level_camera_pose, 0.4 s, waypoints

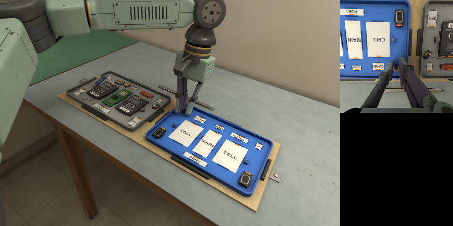R 68 355 480, -8 99 -11, -83 0 56, 14. Camera 381, 4 62 78, 100 -7 0
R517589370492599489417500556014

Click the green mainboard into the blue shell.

R517586370492599489417500555029
